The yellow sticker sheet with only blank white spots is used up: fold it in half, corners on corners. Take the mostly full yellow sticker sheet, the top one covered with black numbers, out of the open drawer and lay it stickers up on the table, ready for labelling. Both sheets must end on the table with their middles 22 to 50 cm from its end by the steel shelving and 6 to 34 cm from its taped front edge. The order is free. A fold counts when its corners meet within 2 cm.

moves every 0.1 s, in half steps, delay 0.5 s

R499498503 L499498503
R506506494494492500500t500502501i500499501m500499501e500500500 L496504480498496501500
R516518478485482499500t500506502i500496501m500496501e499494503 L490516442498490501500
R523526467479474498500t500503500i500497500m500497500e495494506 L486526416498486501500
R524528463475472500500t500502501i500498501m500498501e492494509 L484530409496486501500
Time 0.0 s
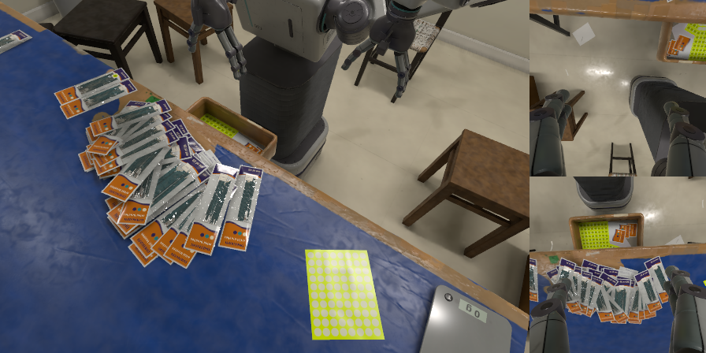C557 R478610403500600500582500442126t500425646i512574647m488574647e424592472 L575615399500600500418500558126t500575645i512426647m488426647e651580451

R525530465474472498500t500499499i500500499m500500499e491502505 L484528411494484500500
R523528467476470497500t500500499i500501499m500501499 L485526412494484500500
R525532467476470497500t500503500i500498500m500498500 L484528409494484502500
R525530465474472498500t500500499i500499499m500499499 L486528408494486502500
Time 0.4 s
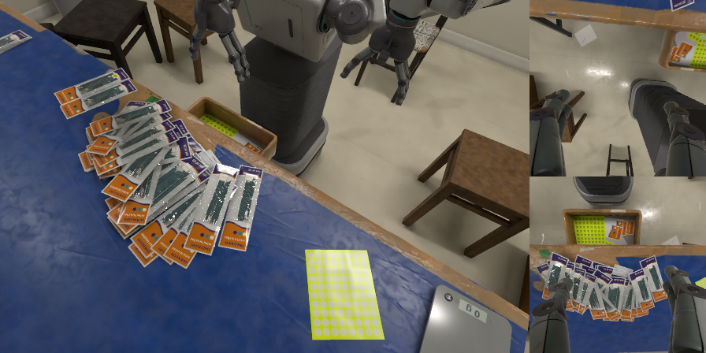C557 R480613400501600494586496449126t500428647i512572648m488572648e423592472 L574618391500600500416500554126t500575645i512426647m488426647e649579448

R526530464474472498500t500504500i500496500m500496500 L486528408494484502500
R523530466474470498500t500503499 L486528408494484500500
R523530466476470497500t500504500i500496500m500496500 L484528411494484500500e451482444
R522532464474470498500t500503500i500496500m500496500 L484528409494484502500e445482444
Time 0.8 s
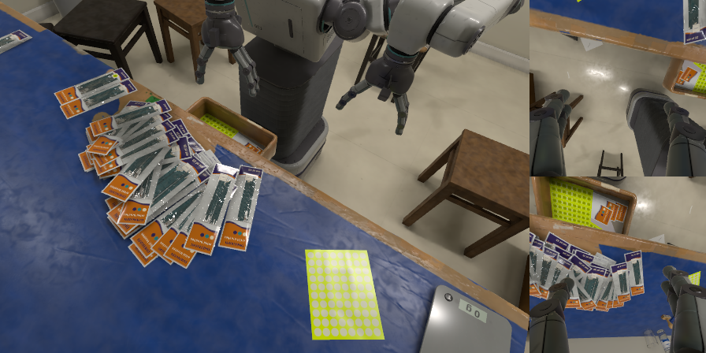C557 R486620390505597476595488472124t500430646i512570647m488570647e421593473 L570625369500600497410501543126t500575645i512426647m488426647e643577432

R524530463475472500500i500496500m500496500 L484526409494486502500
R524532463477472499500t500503500i500496500m500496500 L484528409494486502500
R524530463476472497500i500496500m500496500 L484526409494484502500
R522532464474472498500t500503500i500496500m500496500 L484526411494484502500
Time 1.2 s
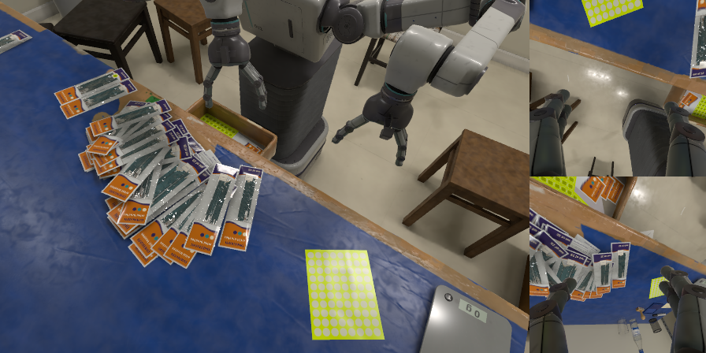C557 R491627382514591461599483496116t500433646i512566647m488566647e419601472 L567632349500600494406502533126t500575645i512426647m488426647e634575420

R523530466474472498500t500505500i500496500m500496500 L482526411494486500500
R525530465474472498500t500503500i500496500m500496500e503538495 L482526411494486500500
R522532464476472497500t500508500i500496500m500496500 L482526409494484502500
R521530462476472497500t500503500i500496500m500496500 L484526409492484502500
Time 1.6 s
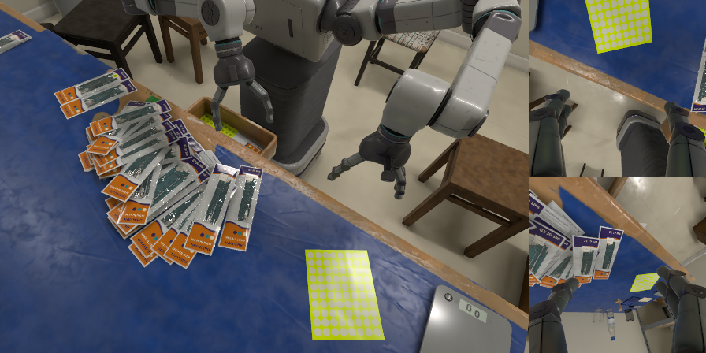C557 R496633374522584451597484516108t500436646i512562647m488562647e419606472 L564638332500600492403502524126t500575645i512426647m488426647e626573412

R524530463474470498500t500507500i500496500m500496500 L484526409492486502500
R524532463474470498500t500501500i500496500m500496500 L484526409494486500500
R522532464474472498500t500501500i500496500m500496500 L485518433496488499500
R523530461476472497500t500501500i500496500m500496500 L490506468496494501500
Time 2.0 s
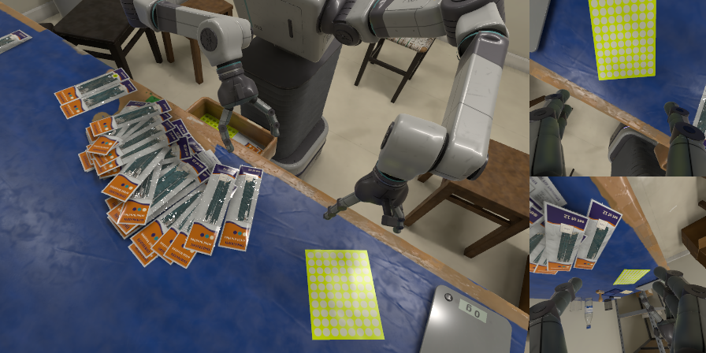C557 R501640366534575443592487538099t500441646i512557647m488557647e419614471 L561644313501600490401502513126t500575645i512426647m488426647e612574401

R517520474481478500500t500503500i500496500m500496500
R510504491
Rt500504500
Rt500500499
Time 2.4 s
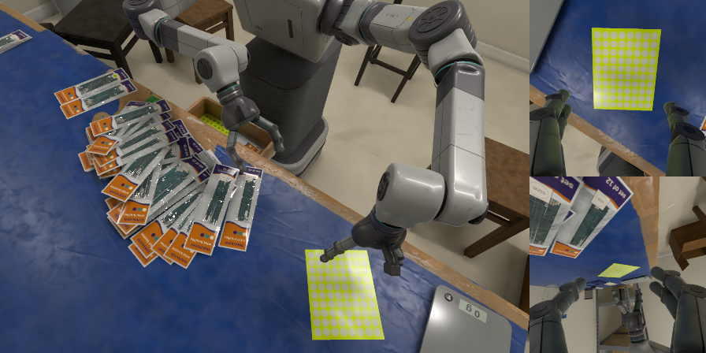C557 R506647357548564440581494558089t500446646i512553647m488553647e421623470 L559651294502599488400502502126t500575645i512426647m488426647e596581390

Rt500504500i500496500m500496500
Rt500499500i500500499m500500499
Rt500504500i500497500m500497500 L500494506
R500494506t500500499i500501500m500501500 L501490508
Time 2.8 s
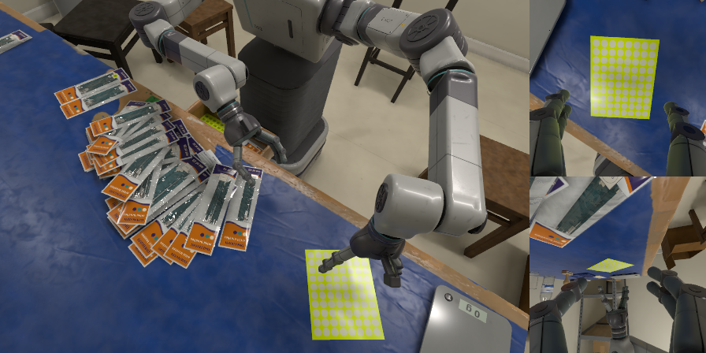C557 R510650352555558440573501568083t500448646i512549647m488549647e424628468 L558651291501599486400501500126t500575645i512426647m488426647e592584388

R500492506i500501500m500501500
Rt500499500 L502494506
R501496504
hold
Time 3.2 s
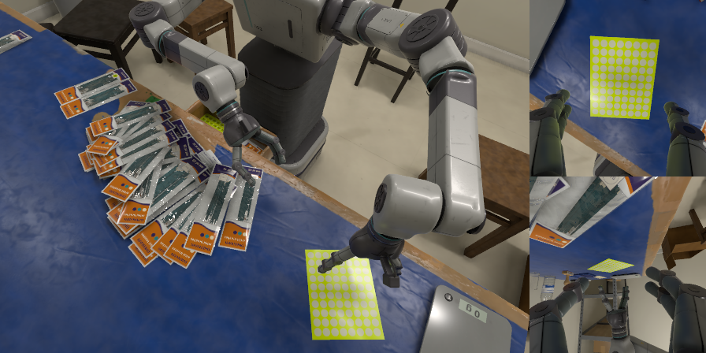C557 R509651352555558440574500568080t500450646i512547647m488547647e424628468 L558651291501599486400501500126t500575645i512426647m488426647e592584388

Rt500501500
L498510501
R499498503m500499500 L496532495
Ri500499500 L495552491497500499500
